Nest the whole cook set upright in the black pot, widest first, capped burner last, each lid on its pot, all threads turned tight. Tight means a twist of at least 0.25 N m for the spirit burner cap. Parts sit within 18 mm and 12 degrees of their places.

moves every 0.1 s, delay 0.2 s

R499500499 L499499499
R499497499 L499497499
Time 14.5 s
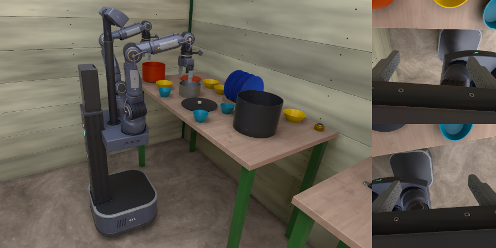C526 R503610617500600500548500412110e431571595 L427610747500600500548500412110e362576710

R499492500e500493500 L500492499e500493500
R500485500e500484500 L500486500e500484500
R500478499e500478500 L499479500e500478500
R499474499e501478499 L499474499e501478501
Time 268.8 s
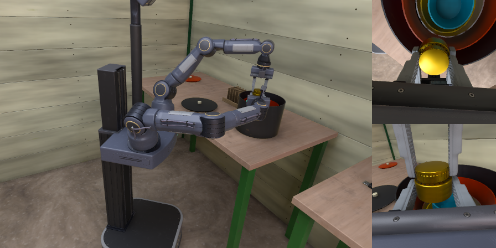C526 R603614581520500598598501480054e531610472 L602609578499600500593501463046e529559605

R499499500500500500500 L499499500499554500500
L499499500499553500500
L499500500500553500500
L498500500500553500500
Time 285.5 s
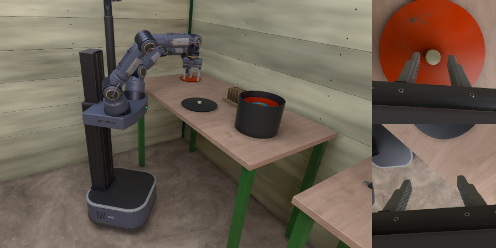C526 R513614634500600500599500483075e449555588 L516663837533594508524500403044e452598769

L498507499
hold
hold
hold
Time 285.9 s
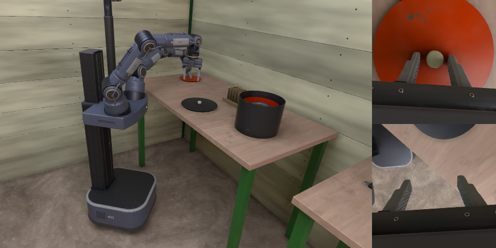C526 R513614634500600500599500483075e449555588 L516668838533594508524500403044e452601769

L499499498500500500460
L499499499500500500460
L499499499500500500460
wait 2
L499499499500500500471
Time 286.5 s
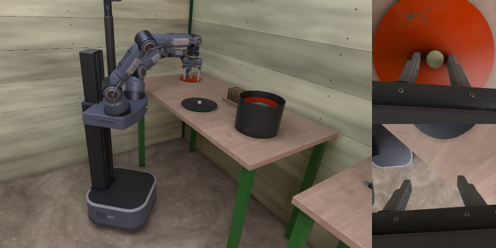C526 R513614634500600500599500483075e449555588 L516668838533594508524500403036e452601770

hold
hold
L499496498
L499492498
L500483494
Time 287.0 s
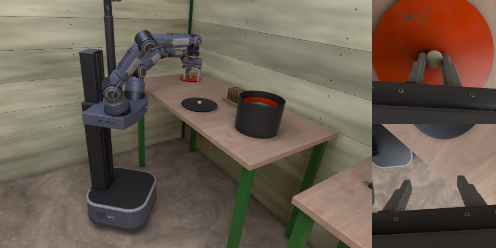C526 R513614634500600500599500483075e449555588 L517668838533594508524500403025e452601770

L501472486
L504463472
L507461458
L511462447500501500500
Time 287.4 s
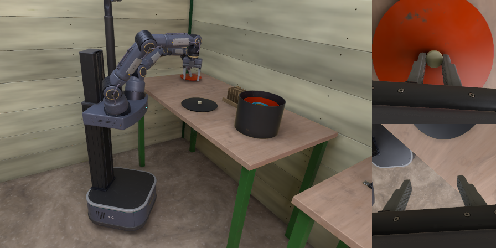C526 R513614634500600500599500483075e449555588 L517662835533594508524500403025e451595768

L512466442
L512469439
L512471438500501500500
L512473439
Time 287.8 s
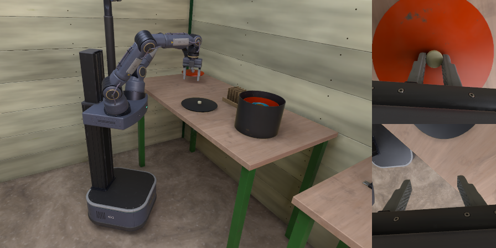C526 R513614634500600500599501483075e449555588 L522648815533594508523500403025e447574757

L512474439
L513475438499501500500
L513475437
L513476438500501500500
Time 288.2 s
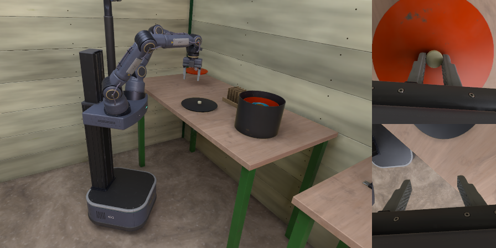C526 R513614634500600500599501483075e449555588 L527637790533594508523501403025e444559745

L513476438
L513477437
L513478436499501500500
L513479436e502497492
